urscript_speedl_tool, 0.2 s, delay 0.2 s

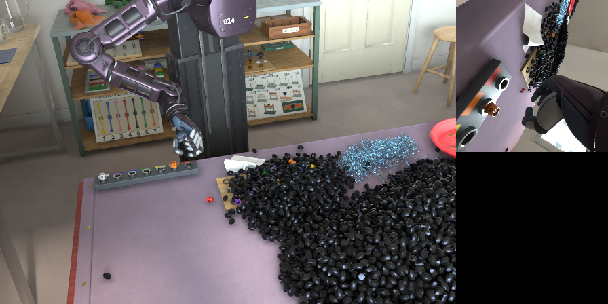R -163 658 1157, -29 54 -79, 95 11 -28, 5, tips 15 26 90, 15 52 91, 5 36 62, -8 34 55, -18 33 49. Base. Camera 733, -3 49 87, 100 7 0

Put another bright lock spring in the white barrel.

speedl(in_tool([-0.034, 0.083, 0.023, -0.24, 0.53, -0.37]), a=5)
rq_move(238)
set_thumb([0.000, 0.000, 0.000])
set_index([0.000, 0.000, 0.000])
set_middle([0.000, 0.000, 0.000])
set_ring([0.000, 0.000, 0.000])
set_little([0.000, 0.000, 0.000])
set_base([0.000, 0.000, 0.00])
